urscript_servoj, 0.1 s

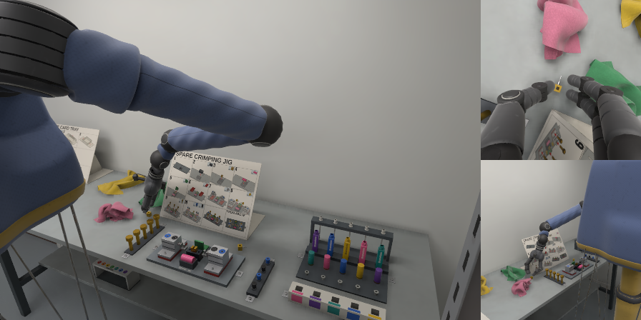R joints 64 28 -100 104 -46 -20 128, 613 96 856, 4 44 -90, 90 37 22, 21, tips 0 -22 177, 15 21 178, -15 21 178. Torso joints 917. Base. Camera -276 -783 1543, 83 40 -38, 42 -91 -3
servoj([1.1221, 0.4898, -1.7398, 1.8123, -0.8103, -0.3447, 2.2285])
rq_move(220)
set_thumb([0.000, -0.022, 0.177])
set_index([0.015, 0.021, 0.178])
set_middle([-0.015, 0.021, 0.178])
set_torso([0.917])
set_base([0.000, 0.000, 0.0000])

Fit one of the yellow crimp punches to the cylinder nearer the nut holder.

servoj([1.1169, 0.4857, -1.7418, 1.8024, -0.8055, -0.3397, 2.2142])
set_thumb([0.000, -0.023, 0.177])
set_middle([-0.015, 0.021, 0.179])
set_base([0.000, 0.000, -0.0002])
